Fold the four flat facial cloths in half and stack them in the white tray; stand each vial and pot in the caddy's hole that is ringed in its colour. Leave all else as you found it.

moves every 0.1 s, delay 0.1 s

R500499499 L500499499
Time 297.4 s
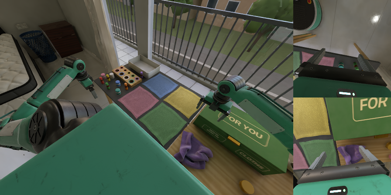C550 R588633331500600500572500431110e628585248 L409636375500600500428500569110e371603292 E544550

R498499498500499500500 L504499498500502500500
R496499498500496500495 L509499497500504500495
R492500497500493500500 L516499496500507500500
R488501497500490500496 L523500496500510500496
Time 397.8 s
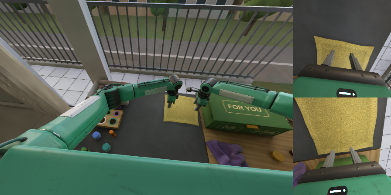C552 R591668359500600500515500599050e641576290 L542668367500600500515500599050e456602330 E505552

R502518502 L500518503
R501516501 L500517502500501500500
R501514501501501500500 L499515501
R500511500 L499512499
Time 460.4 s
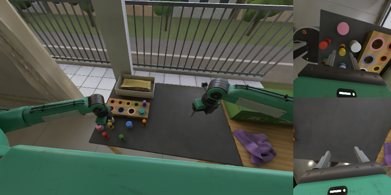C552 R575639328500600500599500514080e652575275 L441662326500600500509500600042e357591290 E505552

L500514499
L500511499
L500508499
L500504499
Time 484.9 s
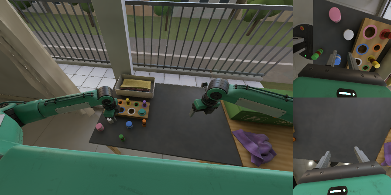C552 R575639328500600500599500514080e652575275 L452656332499600501509499600042e366595299 E505552

L514499463
L514500464
L513500468e507508503
L510501472
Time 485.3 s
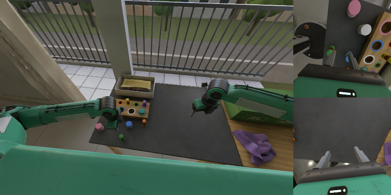C552 R575639328500600500599500514080e652575275 L459656316500600501509499600042e368600299 E505552

L508505479
L506509484
L503510491
L501509496
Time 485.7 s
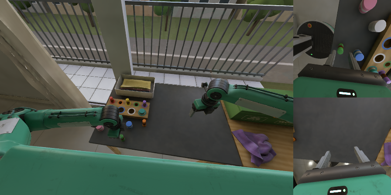C552 R575639328500600500599500514080e651575275 L462659307500600500509500600042e370603299 E505552

L500505498
hold
hold
L499504499
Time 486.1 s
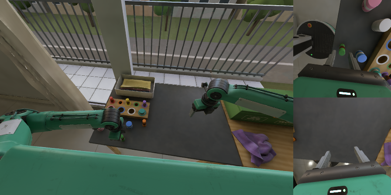C552 R575639328500600500599500514080e651575275 L463661306500600500509500600042e370605298 E505552

L499509498
L499513498
L500514499
L500512499
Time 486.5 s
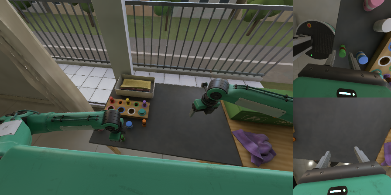C552 R575639328500600500599500514080e651575275 L463665306500600500509500600042e370606297 E505552

L500508499
L500504499
hold
hold
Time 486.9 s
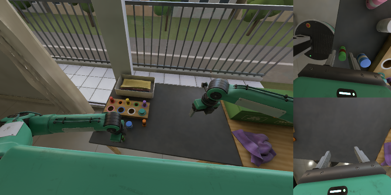C552 R575639328500600500599500514080e651575275 L463669306499600500509500600042e371607296 E505552

L500499499500500500491
hold
hold
L499500500500500500491
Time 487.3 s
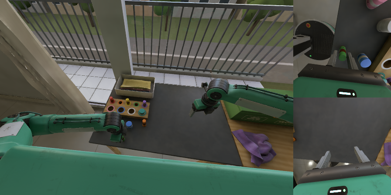C552 R575639328500600500599500514080e651575275 L463669306499600500509500600033e371607296 E505552

hold
L500499499500500500491
L500499499
hold
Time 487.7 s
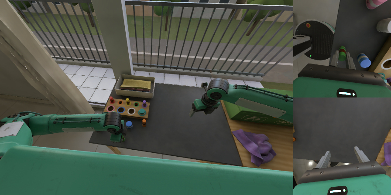C552 R575639328500600500599500514080e652575275 L463669306499600500509500600022e371607296 E505552

hold
L500499499500500500491
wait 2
L500497499
L499494499
L499490499
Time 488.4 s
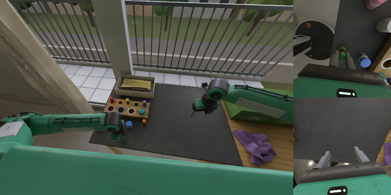C552 R575639328500600500599500514080e651575275 L463668306499600500509500600022e371607297 E505552

L500487499
L500484499
L500481500
L500478501
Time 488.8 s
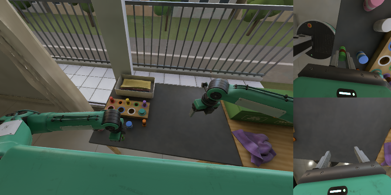C552 R575639328500600500599500514080e651575275 L463662306500600500509500600022e370605298 E505552

L501477503
L503482512
L506489523
L508495528
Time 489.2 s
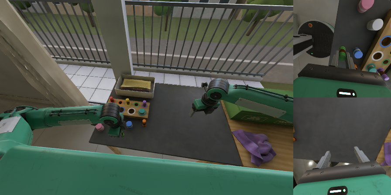C552 R575639328500600500599500514080e652575276 L464654310499600500509500600022e371603301 E505552

L509498530
L509499530
L509499529501500499500
L508499529
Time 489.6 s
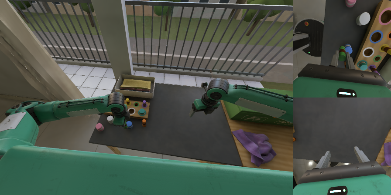C552 R575639328500600500599500514080e651575275 L468653323499600500509500600022e376602306 E505552

L508499530
L508499530
L509499530
L509499530
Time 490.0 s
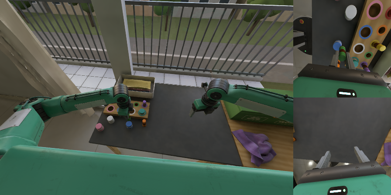C552 R575639327500600500599500514080e651575275 L471653336500600500509500600022e381602311 E505552

L509499530e514496514
L508499529
L508499529
L508499529
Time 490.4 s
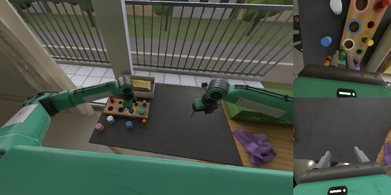C552 R575639327500600500599500514080e651575275 L475653349500600500509500600022e387600317 E505552

L508499530
L508499529
L508500529
L507503525
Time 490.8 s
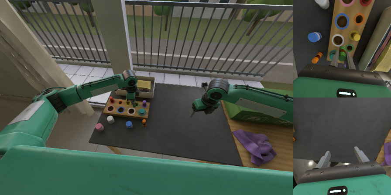C552 R575639327500600500599500514080e651575275 L479653363500600500509500600022e394600322 E505552

L506507519
L503511511
L501513505
L500511501
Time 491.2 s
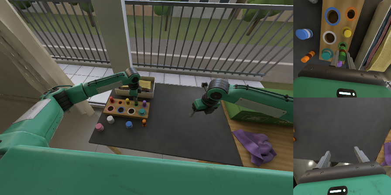C552 R575639327500600500599500514080e651575275 L481657370499600500509500600022e399600324 E505552

L499508499
L499503499
hold
hold
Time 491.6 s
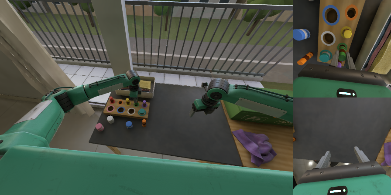C552 R575639327500600500599500514080e651575275 L481660370500600501509499600022e400602324 E505552

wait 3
L499499499
hold
hold
L499499499
hold
hold
L499499499
L498500499
hold
L499501499
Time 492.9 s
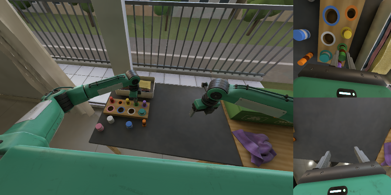C552 R575639327500600500599500514080e651575275 L481660370499600501509499600022e400602323 E505552

L500502499
L500503499
L499503500
L499503500
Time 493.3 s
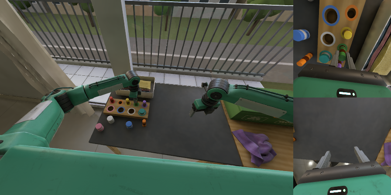C552 R575639327500600500599500514080e651575275 L481661370499600501509499600022e400602323 E505552

L499504499
L500505499
L500505499
L500505499
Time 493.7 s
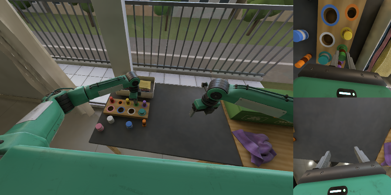C552 R575639327500600500599500514080e651575275 L481664370499600501509499600022e400603323 E505552

L499505499
L499505499
L499503499
L499501499
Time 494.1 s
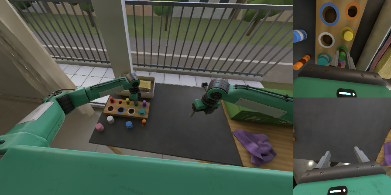C552 R575639327500600500599500514080e651575275 L481666370500600501509499600022e401604322 E505552

hold
hold
L500501499500500500515
hold
hold
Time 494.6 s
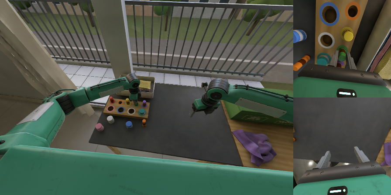C552 R575639327500600500599500514080e651575275 L481667370500600501509499600036e401604322 E505552

L499498500
L499496500
L499494499
L499490499
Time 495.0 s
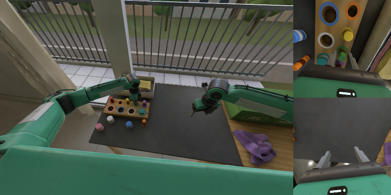C552 R575639327500600500599500514080e651575275 L481666370499600501509499600037e401604322 E505552

L499486499
L500484499
L500483499
L499484499
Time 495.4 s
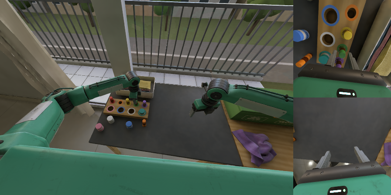C552 R575639327500600500599500514080e651575275 L481661370500600501509499600037e400602323 E505552

L499488499e500493504
L500493500
hold
hold
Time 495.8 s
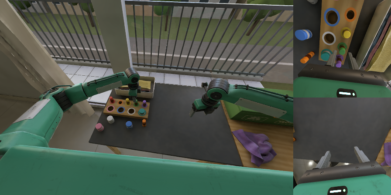C552 R575639327500600500599500514080e651575275 L481656370499600501509499600037e399600324 E505552

hold
L501499493
L504499487
L507499482
